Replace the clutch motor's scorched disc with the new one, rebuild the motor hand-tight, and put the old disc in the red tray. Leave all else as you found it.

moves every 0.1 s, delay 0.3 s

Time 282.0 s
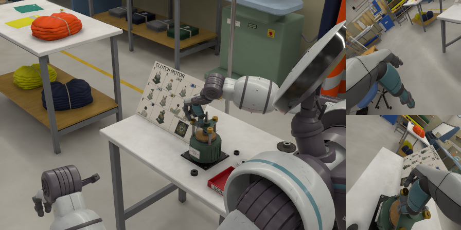C530 R523748666501600500449500586019t524531634i525586635m509555593e646703609 L412730491500600500569500427119t521513652i530370654m506370654e472749398

hold
R500501501
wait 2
Rt500499500
hold
Rt500503500i500496500
Rt500505500i500495500
Ri500495500
Ri501495500
Ri501495500
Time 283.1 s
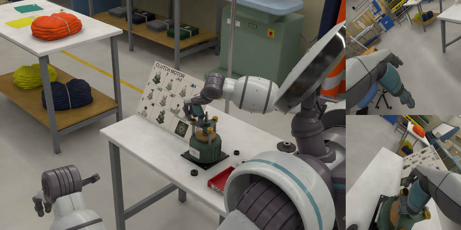C530 R523748667501600500449500586017t524532633i525584635m509555593e646704609 L412730491500600500569500427119t521513652i530370654m506370654e472749398

Rt500499500i501495500
Rt500497500i500495500
Rt500503499i500496498m500500499
Rt501514495i502487493m500500496
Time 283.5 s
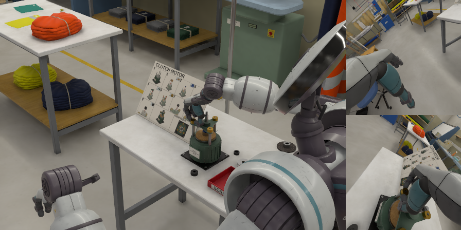C530 R523748666501600500449500586010t524535633i526578636m509555593e646704609 L412730491500600500569500427119t521513652i530370654m506370654e472749398

Rt503524490i505479487
R500500499500508500500t503525488i505476485m500500496
R501499499500523500500t503524489m500500496
R501499499500534500500t503520491i504479488m500500496e476506501
